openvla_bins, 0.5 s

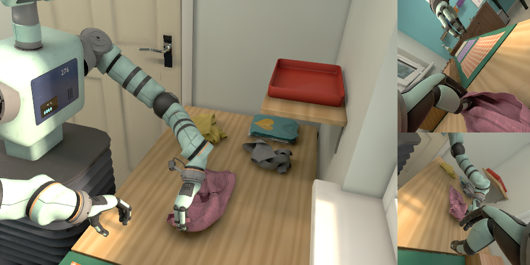R -196 214 766, 16 81 56, 71 -49 50, 33, tips 12 17 104, 18 63 105, 3 63 105. L -39 244 874, 3 95 31, 29 -30 91, 0, tips 14 -36 103, 18 -49 106, 4 -46 104. Base. Camera 723, 2 -85 -52

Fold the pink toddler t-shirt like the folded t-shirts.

128 129 128 128 127 127 106 128 128 128 128 128 128 128 128 128 125 150 132 128 128 128 0 128 128 128 128 128 128 128 128 128 128 128 128
